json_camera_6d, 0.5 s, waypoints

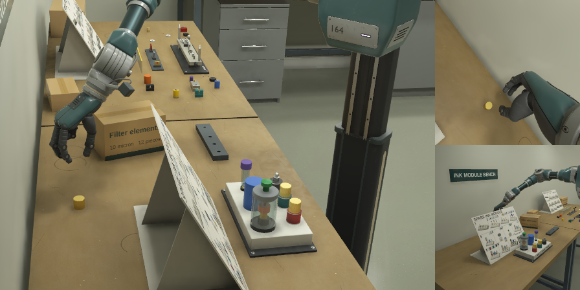R -321 20 1468, -4 91 42, -82 21 -53, 31, tips 15 24 124, 24 70 126, 6 70 125, -10 40 66, -21 39 60. Base. Camera 803, 5 -90 -43
{"arm": {"position": [-0.321, 0.020, 1.468], "rotation": [0.572, 0.369, -0.733, -0.819, 0.211, -0.533], "gripper": 0.031, "thumb": [0.015, 0.024, 0.124], "index": [0.024, 0.070, 0.126], "middle": [0.006, 0.070, 0.125], "ring": [-0.010, 0.040, 0.066], "little": [-0.021, 0.039, 0.060]}, "base": [0.000, 0.000, 0.000]}

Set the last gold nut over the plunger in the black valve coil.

{"arm": {"position": [-0.325, 0.106, 1.508], "rotation": [0.570, 0.368, -0.734, -0.820, 0.206, -0.534], "gripper": 0.032, "thumb": [0.014, 0.024, 0.124], "index": [0.024, 0.071, 0.126], "middle": [0.006, 0.070, 0.125], "ring": [-0.010, 0.040, 0.066], "little": [-0.021, 0.039, 0.059]}, "base": [0.000, 0.000, 0.000]}
